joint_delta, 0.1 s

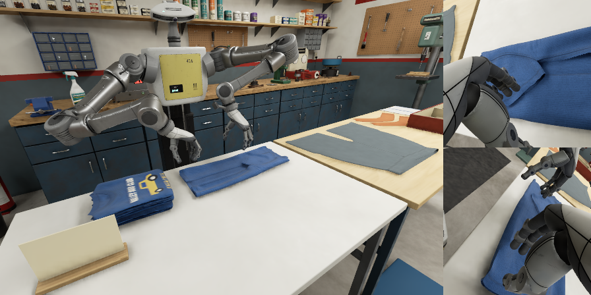R joints 31 55 -37 131 80 -71 -24, 477 -162 79, 0 0 -100, 0 100 0, 38, tips 14 23 134, 25 78 135, 7 78 135, -11 79 131. L joints 91 45 -109 139 57 -81 154, 465 84 83, -21 -15 -97, -80 -55 26, 86, tips 10 0 134, 25 -102 136, 7 -102 136, -11 -102 132. Torso joints 718. Base. Camera 1194 -411 450, -79 46 -41, 51 86 -3

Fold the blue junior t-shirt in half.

R500500500500500500500495t500505500i500497500m500499500r500498500 L503500498497497502484493t501496500i500505500m500506500r500506500 B500500500
